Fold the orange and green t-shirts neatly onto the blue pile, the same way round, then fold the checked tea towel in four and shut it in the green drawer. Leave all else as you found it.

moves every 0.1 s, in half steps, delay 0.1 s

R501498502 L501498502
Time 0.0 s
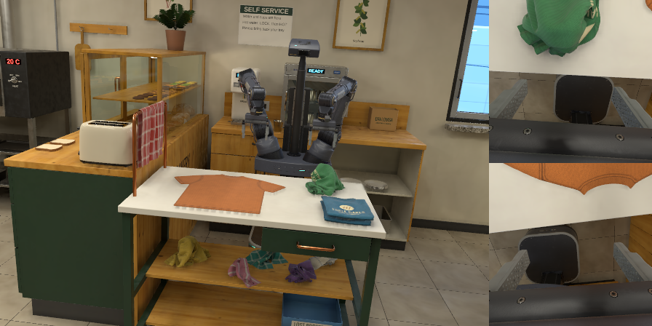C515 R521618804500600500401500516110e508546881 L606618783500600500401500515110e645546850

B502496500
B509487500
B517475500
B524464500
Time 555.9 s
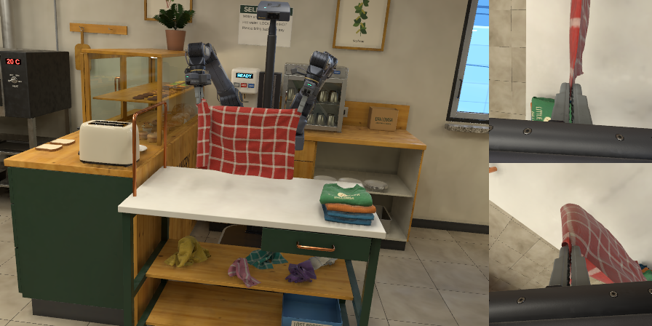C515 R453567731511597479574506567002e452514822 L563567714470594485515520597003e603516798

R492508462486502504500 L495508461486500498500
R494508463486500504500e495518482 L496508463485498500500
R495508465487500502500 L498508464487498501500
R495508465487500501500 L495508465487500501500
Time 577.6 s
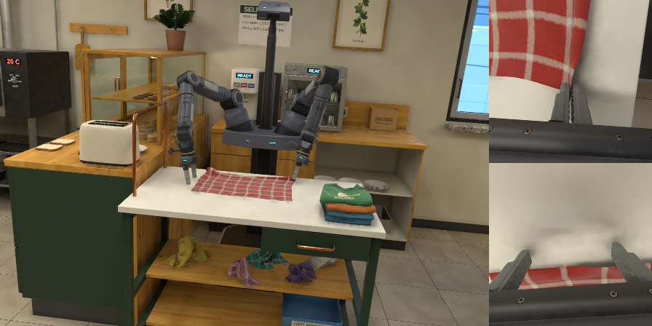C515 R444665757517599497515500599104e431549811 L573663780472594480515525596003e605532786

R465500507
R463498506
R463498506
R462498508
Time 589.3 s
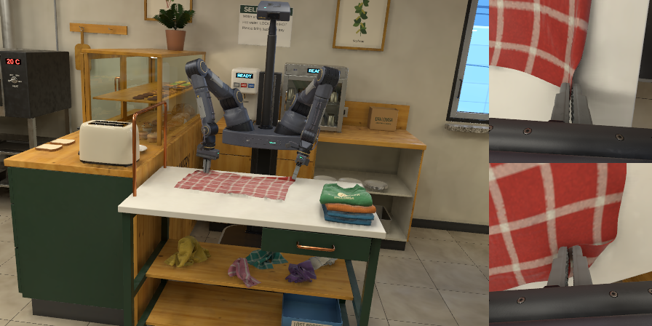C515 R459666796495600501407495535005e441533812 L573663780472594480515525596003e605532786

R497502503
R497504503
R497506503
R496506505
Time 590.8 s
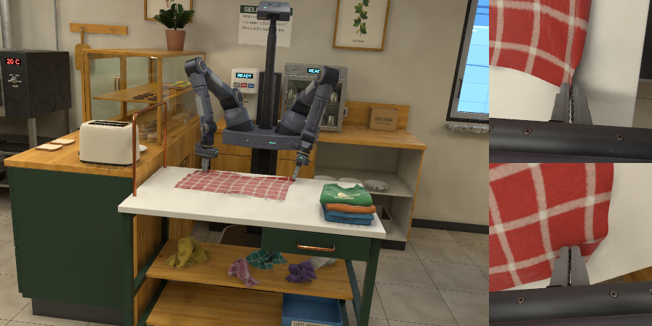C515 R457664797496600502408496538002e439532815 L573663780472594480515525596003e605532786

R489474509499508498500
R490476507499508498500
R490476507499510498500
R490478507499508498500
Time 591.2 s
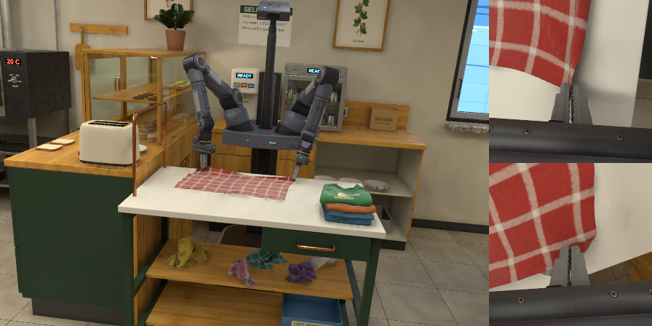C515 R455658798498600501410498544002e437527821 L573663780472594480515525596003e605532786

R494484505499506498500
hold
hold
hold
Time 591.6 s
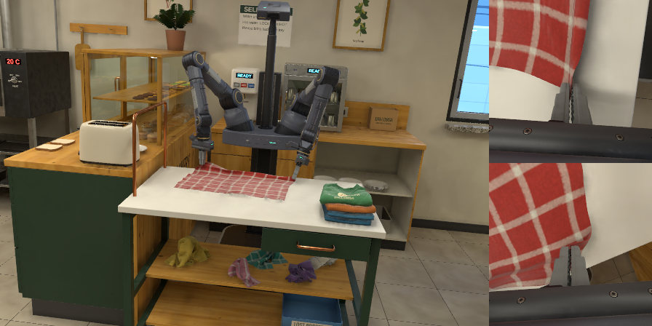C515 R453655799500600500413500549002e435525825 L573663780472594480515525596003e605532786

hold
R498492501498512499500 L499492498502498499500
R496484501497526497500 L498484493
R496482501497532497500 L498480493501500498500
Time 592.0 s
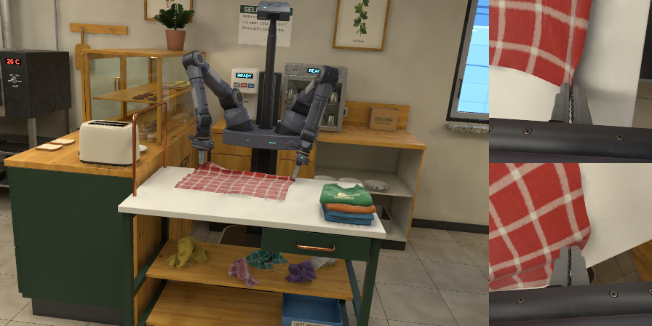C515 R453654799501600499417501556002e435523827 L573662779473594481514523596003e604530787

R496482501497534497500 L497480495501500496500
R496482501496532499500 L498480493
R496482501497532497500 L498482493502500499500
R498482499497532497500 L498482491
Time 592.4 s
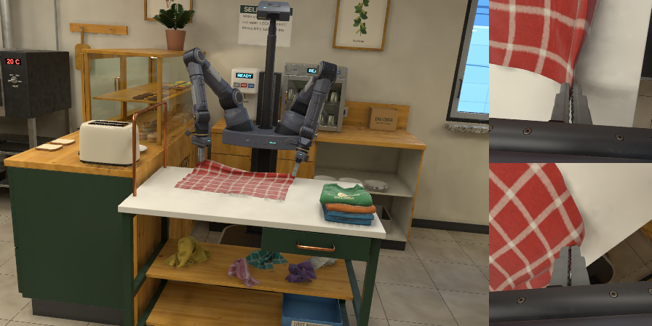C515 R452651799501600496431504573002e436521829 L572658777475595482515523596003e603526789

R496482499497532497500 L498482493501500498500
R496482501496532499500 L498480493501500498500
R494482498496532499500e501488517 L496480491502500499500
R492482483499530498500e494498513 L493482481505500497500
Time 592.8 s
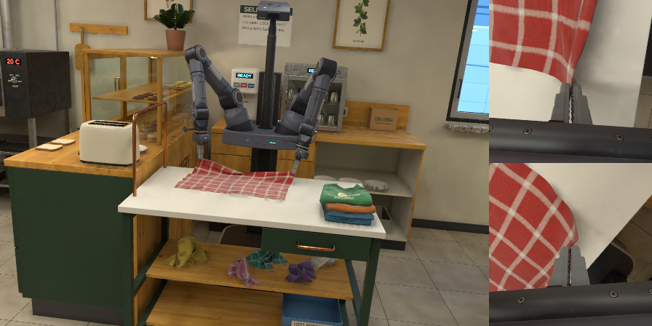C515 R451647799502600493451507587002e438517832 L572654776476595483515521597003e603522792

R488484469503528497500 L490482470507500496500
R488484463503526497500 L487482465509500496500
R488484463503526497500 L487480465509500498500
R487484465503526497500 L489480466509500498500
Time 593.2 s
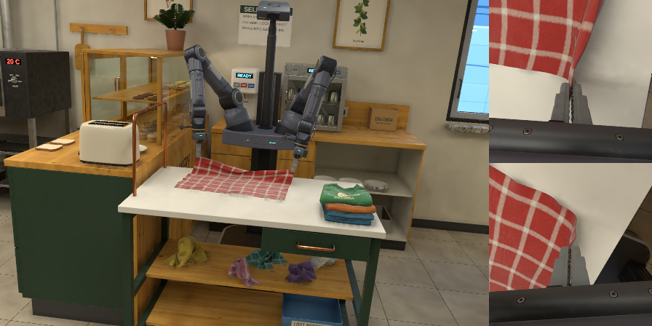C515 R448643791503600495473506596002e436518834 L569650768478597489516514598003e603520794

R488482463503526497500 L488482463509498498500
R488482463503526497500 L487482465509498496500
R488484463503526497500 L489482468507500496500
R486484463503526497500 L487482465507500498500
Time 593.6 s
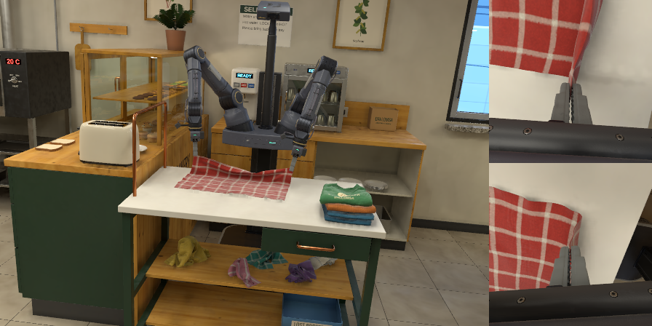C515 R445640784505600497491504599002e436518833 L566646761480598495515508599003e603520794

R486484463505526497500 L487482465509500498500
R488484463504526499500 L489480466509500498500e484508489
R487486465502524499500 L489484466507500498500e481510488
R488500463502518499500 L489496466507500496500e483522479
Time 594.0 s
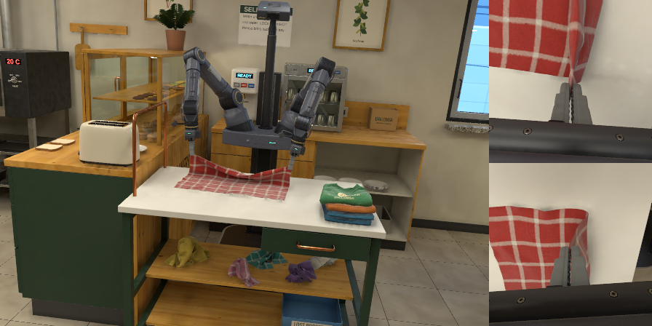C515 R442637775506600499510501599002e436520830 L563642753482598501515502599003e600522792

R489516459502508499500 L489510468507500496500e483532472
R489522459502502501500 L490518468507500498500e484534470
R487522459502502501500 L490518468507500498500
R487522459502502501500 L490516470507500498500
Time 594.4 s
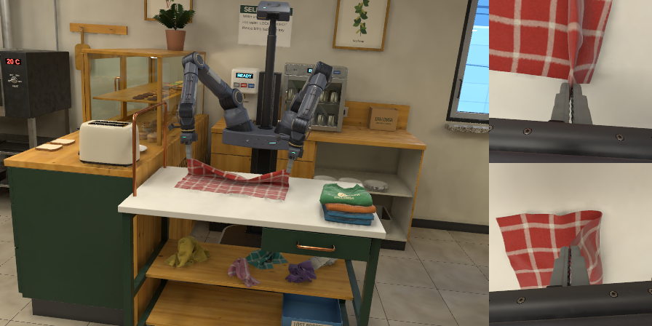C515 R439640766507600501517498599002e436526824 L561645745485599507515495599003e597527787

R488524461 L490518470507500498500
R488522461502502501500 L490518468505500497500
R489522459502502499500e495548467 L490516468505500497500
R491522460502502499500e497550468 L490516470507500498500
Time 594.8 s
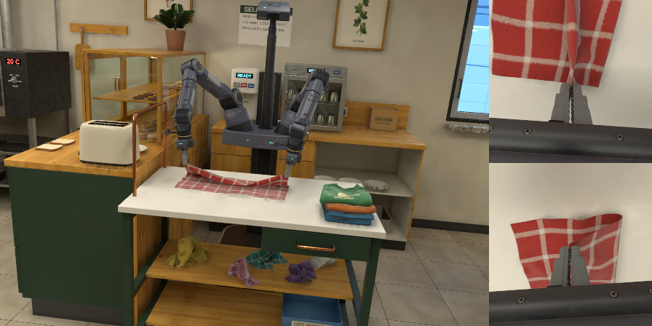C515 R436646757507600503518496598002e435534816 L558649738487598512515490598003e593535782

R490520464502502501500e503546470 L489516472507500498500
R494512477 L495510482
hold
hold
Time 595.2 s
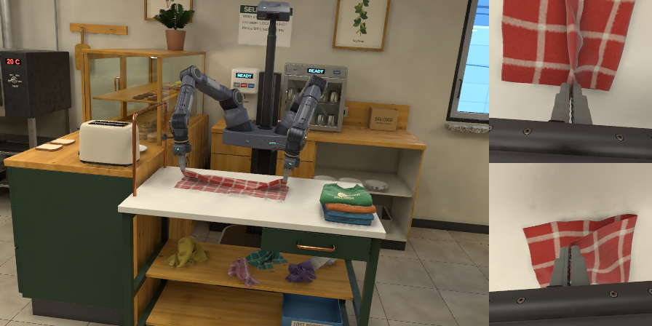C515 R434649750508600504519495598002e435543811 L556652733488598516515486598003e589543778

hold
hold
R498510491502500501500 L498508491501500498500
R495520482 L495516482
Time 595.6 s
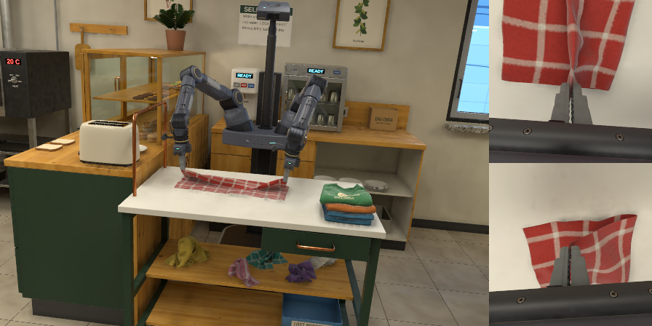C515 R434649750507600504519495598002e435543811 L556652733488598516515486598003e589543778

R495524476 L493518479503502497500
R494520477 L495518480
R495520480501500502500 L495518482501500498500
R496522478 L495518482501500498500
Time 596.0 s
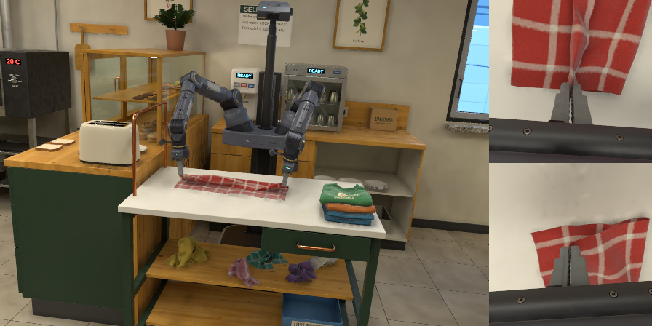C515 R432655745507600505519494598002e436550807 L555656728490598517515484598003e586549775

R496522476 L493518479503500497500
R495522480 L493518479
R498520487 L497516489
R500520494 L499516496
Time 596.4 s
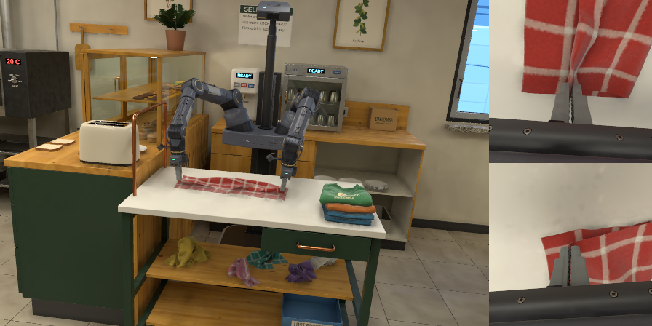C515 R431660740506600506519493598002e438557802 L553660723492598519515482597003e583557773

R501520498 L501518498
R499518498 L501516498
R500510500 L500508500
hold
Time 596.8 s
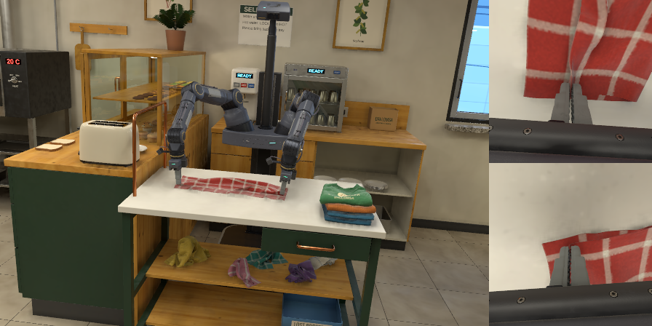C515 R431664739506600506519493598002e438562801 L553664723492598519515483597003e582561772

hold
R501500502502500501500
hold
hold
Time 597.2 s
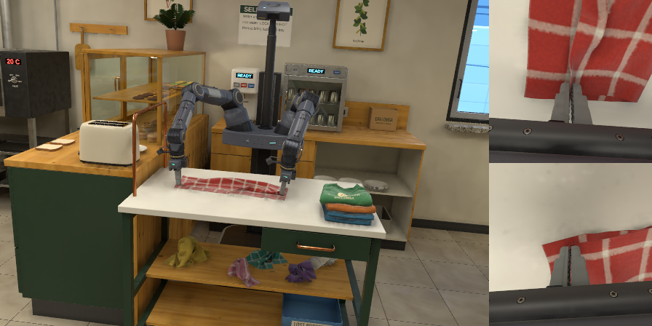C515 R431664739506600506519493598002e439562800 L553664722492598519515483597003e582562772

R499498496496500501500 L501502498492500498500
R499498489491500502510 L500502492484500497506
R501498490491500502508 L500500492486500498500
R502498494493500502516 L502498494488500499514
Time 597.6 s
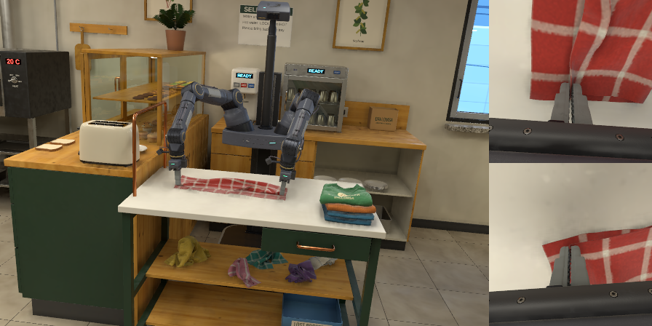C515 R431664738506600502519497598002e438562801 L553664721493599512515489598003e581559773

R501498498493500504500 L501498496490500499500
R500498500491500504519 L501498498489500501519
R501496498491500502500 L501498498489500501500
R499496498493500502500 L501498496492500500500
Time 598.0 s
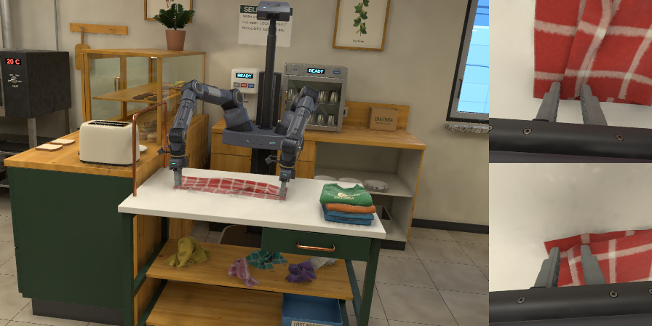C515 R430664736503600496519503598026e438559802 L553664720493600503515498599026e582555774

R500498494495500503500 L499498489494500500500
R499498487493500502500 L497498480
R500498485494500500500 L496500476496500499500
R498498485496500501500 L496500476496500499500
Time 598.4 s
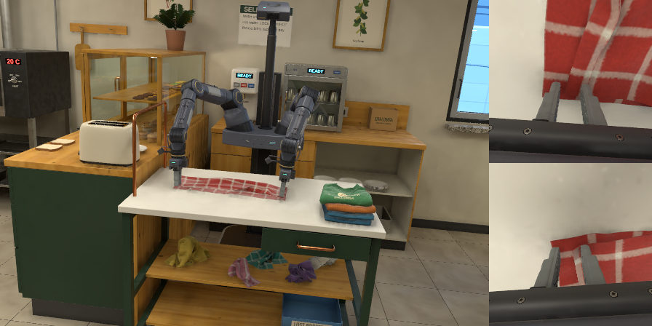C515 R430664734502600492519507598026e438559802 L552664716493600500515501599026e581556773

R498498485496500501500 L496498476496500499500
R500498485494500500500 L498500477
R500498485493500502500 L496498476496502501500
R499498487495500503500 L496498476496500501500
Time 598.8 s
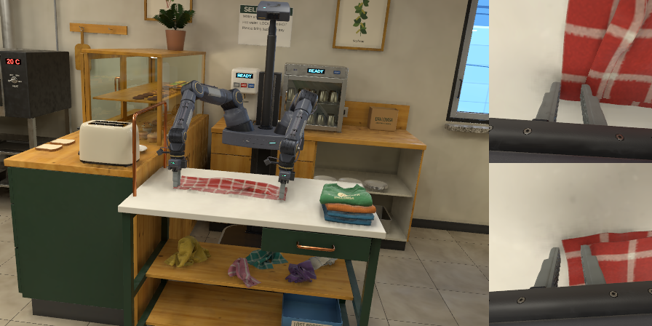C515 R430664730502599488519511598026e438560801 L551664711494600498515503599026e579560773

R499498487496500501500 L499498475496500499500
R498498487494500500500 L498500477496500499500
R498498485494500500500 L496500476
R501494488494500500500 L495494480496500501500
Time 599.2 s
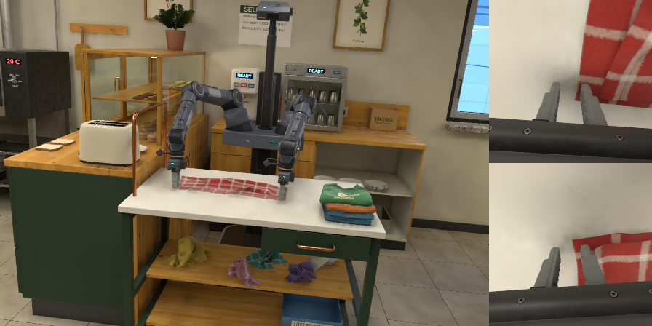C515 R429664727501599484519515597026e439561801 L550664705494600495515506599026e577565772

R517474499 L490474497495500503500
R532450511e502456509 L483452514494500505500
R539440515 L481440522496500505500
R537444515 L483446522496500505500
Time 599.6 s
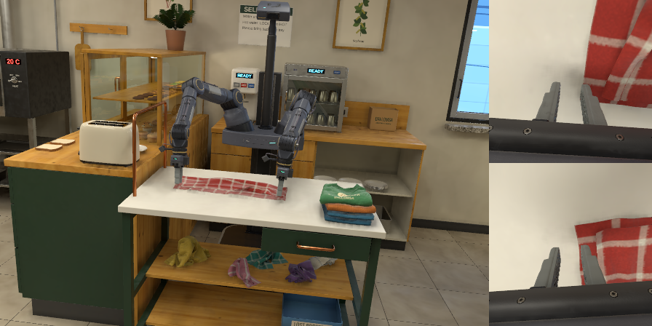C515 R433658727501598482519518597026e439556802 L547657705492599492515509598026e577561773

R522466510 L490468514
hold
R501500502
hold
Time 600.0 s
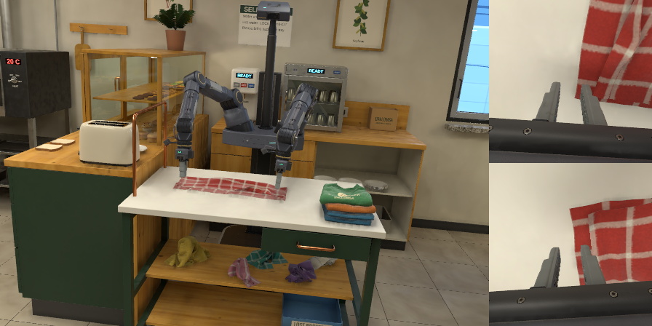C515 R437652728501598482519517597026e440549804 L545652707490599491515510598026e578553774

hold
hold
R501496502
R503496503
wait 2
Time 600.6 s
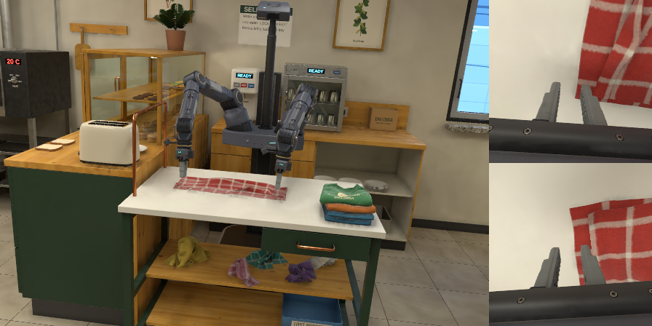C515 R437652729501598482519517597026e440548804 L545652707490599491515510598026e578553774

hold
R526496510506500502500 L481496524502500499500
R555496518510498501503 L460494545505500497503
R567494521510498501500 L454494551507500498500
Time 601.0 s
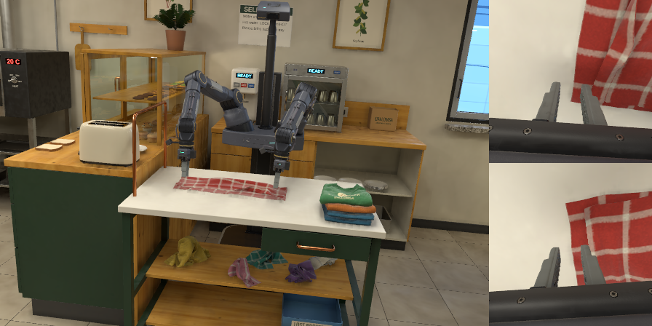C515 R443651730501599486518514597026e443547802 L541651711491599493515508598026e576550775

R564496523512498501500 L454496551507500498500
R564496523512498501500 L453496553507500496500
R564496523512498501500 L453496553507500496500
R564496523512498501500 L454496551505500497500
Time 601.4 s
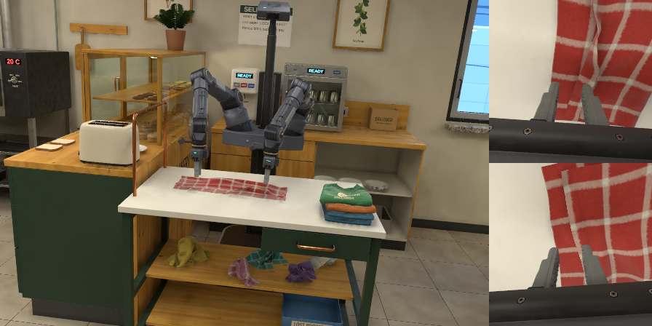C515 R455651734500600494517506598029e449544800 L532651721493600498515503599029e571547777

R561496520510498501500 L457496548505500497500
R540496514506498500500 L474496532
hold
hold
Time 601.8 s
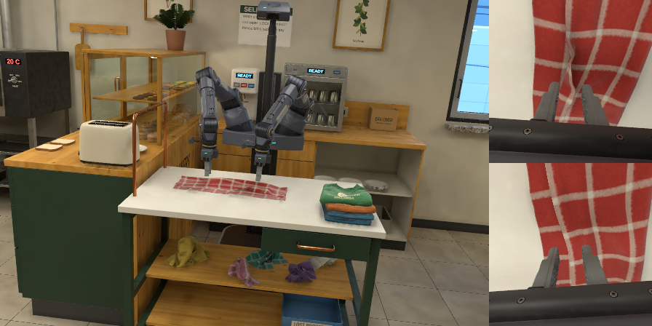C515 R465650737500600500515500599029e456542798 L525650729495600500515500599029e565544780

L500498500
hold
hold
R502522501496500501503e494520492 L493514504
R501544498494500500500 L486526504
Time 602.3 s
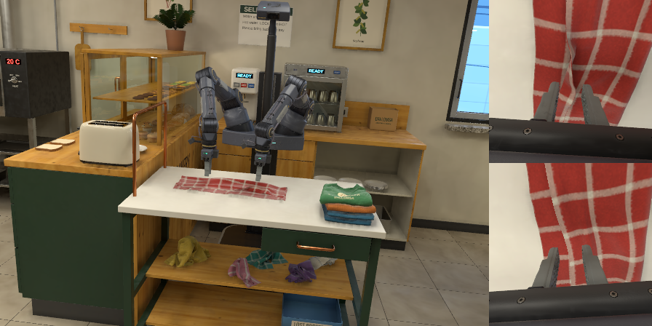C515 R465650737500600500515500599029e455542798 L525650729495600501515500599029e565544780

R500546500496500501500 L491530504
R500532500 L498524501
R504524501 L501522502
R501524502 L503522503
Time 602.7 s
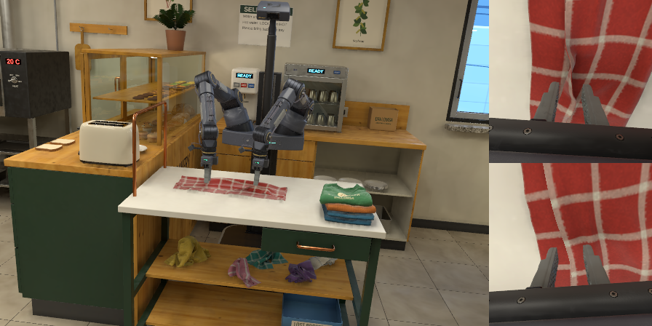C515 R465659736499600497515503599032e455548796 L523656729495600501515500599029e563549779

R499524502 L503522503
R501522502500500500496 L501520502500500500497
R501512504 L501512502
R501502504500500500492 L502502501
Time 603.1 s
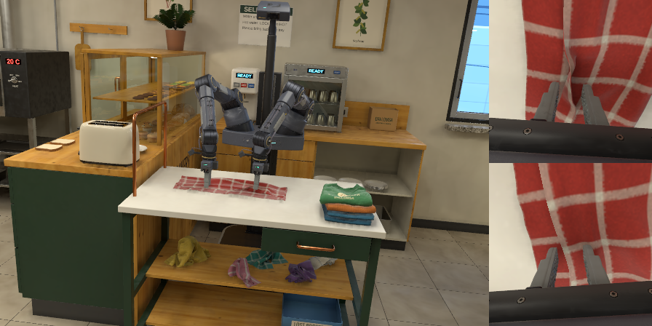C515 R465665736499600497515503599032e455552794 L523662730495600501515500599029e562553778

R502498507
R502498507498500499490 L501498502500500500493
R502498507
R502498507500500500496 L499498502500500500496
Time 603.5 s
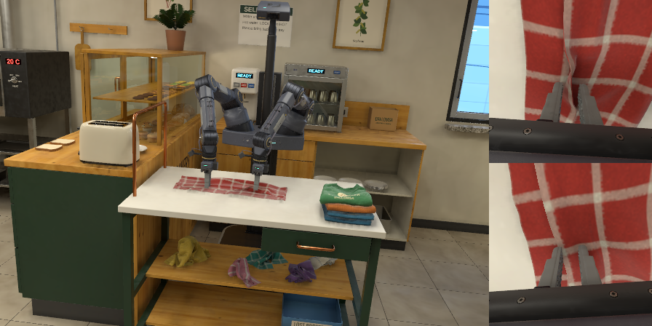C515 R465665737499600496515504599020e455551794 L523662729495600501515500599019e562553778

R503496505
R503496505500500500495 L501498502500500500496
R502498507
L502498501
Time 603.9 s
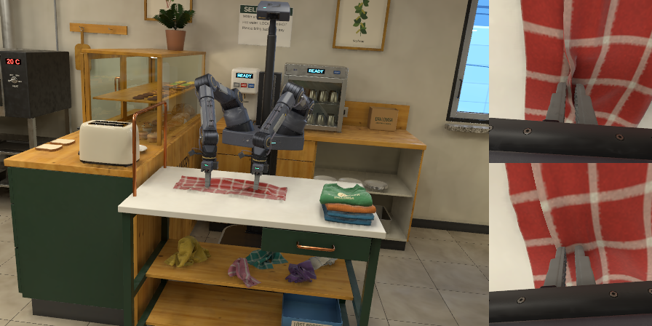C515 R465665738500600496515504599011e455550795 L523662730495600501515500599011e562553778

R500498506
R500498506500500500495 L501498502500500500496
R502498507
R502498507500500500495 L501498502500500500495
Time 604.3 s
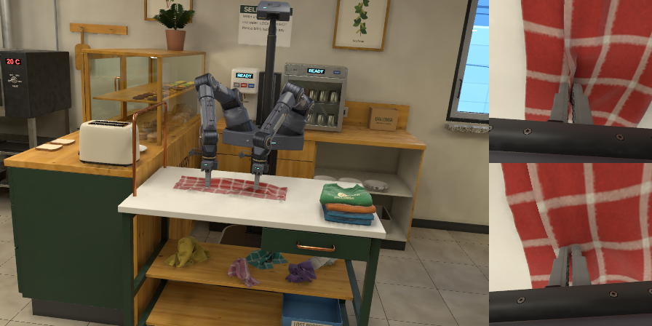C515 R465665739500600496515504599001e455550795 L523662729495600501515500599004e562553778

R502498507
hold
R501498504
hold
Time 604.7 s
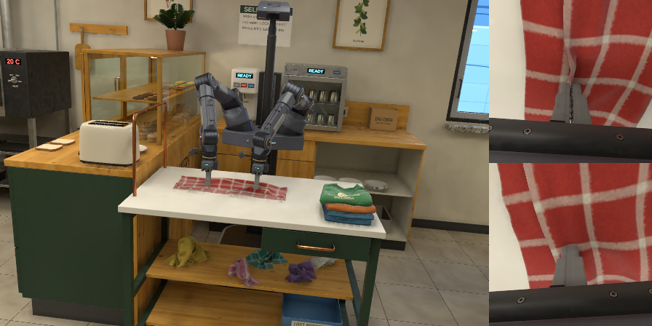C515 R466665740500600496515504599000e455549795 L523662730495600501515500599002e562553778

R501498502
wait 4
R499482502502500501510 L501486504
R499466502 L502472507
R499460502502500501500 L502466509
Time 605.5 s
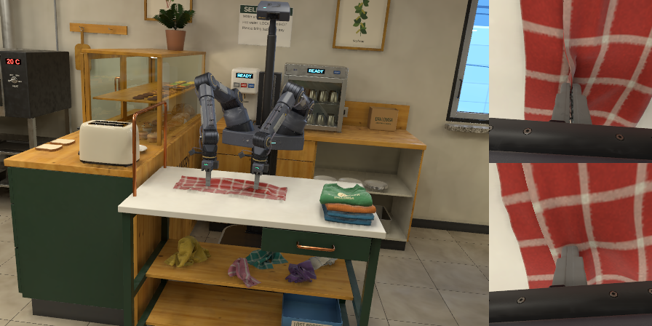C515 R465664740500600497515503599000e455548796 L523661730495600501515500599002e562552778

R499462502502500499515 L501468511
R500460500502500499500 L502466509
R499462502504500501506 L502468509
R497462503502500501500 L502466507502500501500
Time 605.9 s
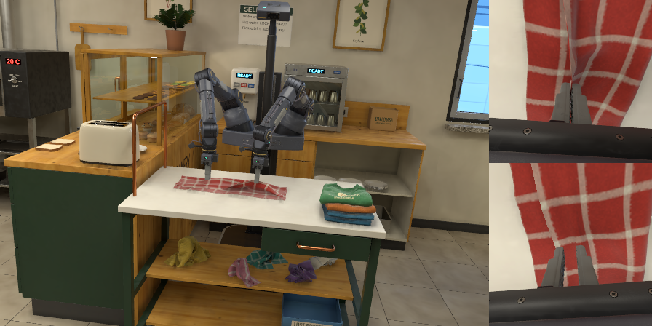C515 R465656740500600499515501599015e454543798 L523654731495600501515500599002e563546780

R493462502500500500505 L502466507504500501500
R491464504e488486513 L501466504504500499500
R493466504500500500505 L501468504504500499500
R491464504 L499464504504500499500
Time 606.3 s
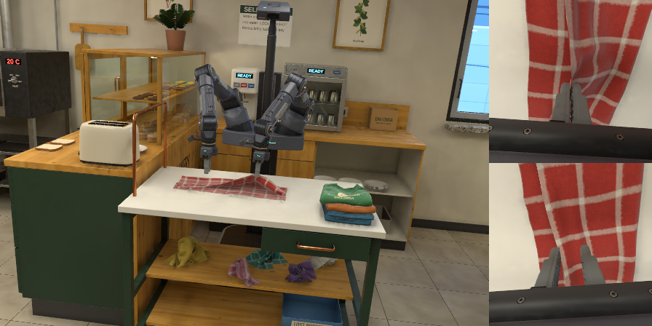C515 R464648741500600500515500599025e453539801 L523647732495600503515498599002e565542781

R493468504 L499468504504500499500
R497478503 L501480504
R499492502 L501492502
hold
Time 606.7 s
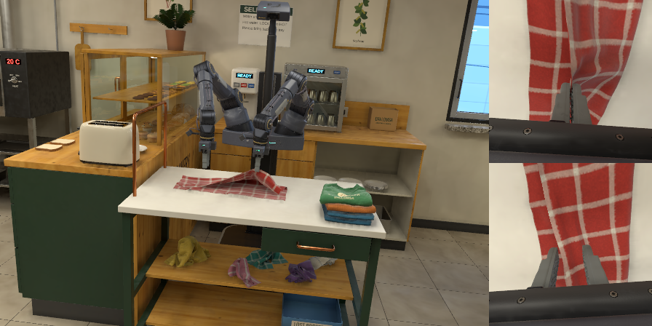C515 R462642741500600500515500599030e452535803 L523641733496600506515495599002e565539782

hold
hold
hold
hold
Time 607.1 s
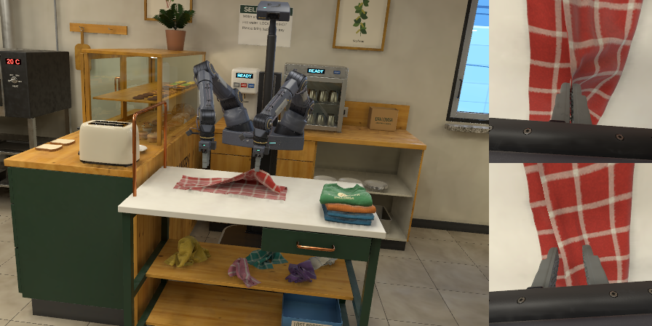C515 R462642741500600500515500599030e452535803 L523641733496600506515495599002e565539782

hold
R493498509 L500508492502500501500
R485498515 L499518483506500500500
R479498517 L498522479506500500500
R478498519 L496520478506500500500
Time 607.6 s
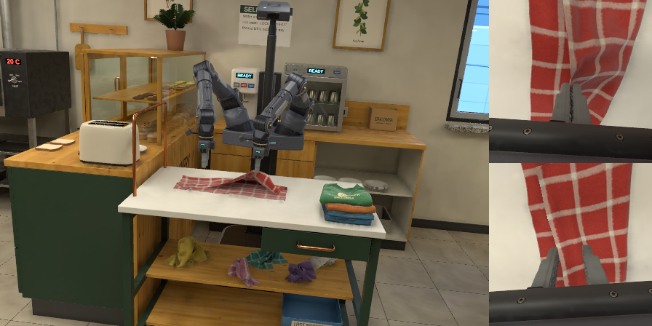C515 R460642742500600500515500599030e451535804 L522643731496600508515493599002e564543780

R480498519 L498518479504500499500
R481498515 L499520481504500499500
R481498515 L499524483504500499500
R480498517 L498528485
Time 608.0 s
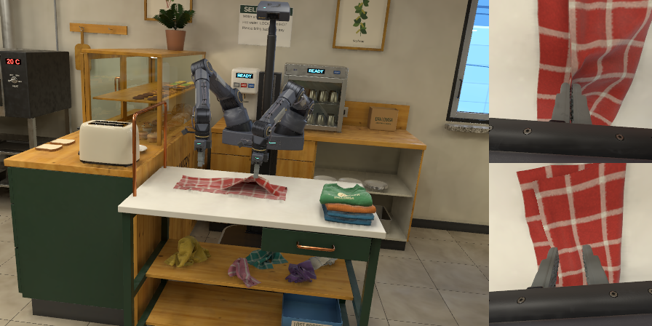C515 R456642746500600500515500599030e449533807 L521647726497599512515488598002e562553777

R480498517 L498528487502500501500
R480498517 L499528489
R480498517 L499530489502500501500
R481498515 L499528489
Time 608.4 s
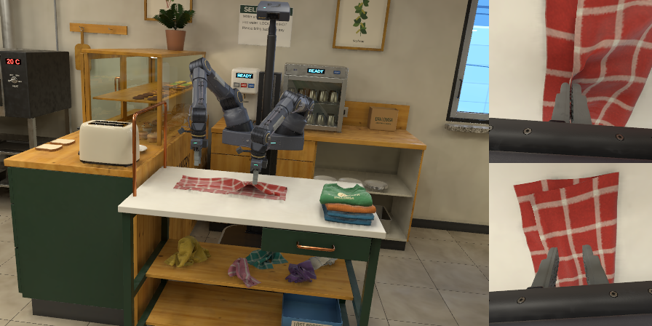C515 R451642749500600500515500599030e446532809 L521654722497599514515486598002e559564776

R481498515 L498528487502500499500
R481498515 L498528487
L500526494
R499498504 L502518499
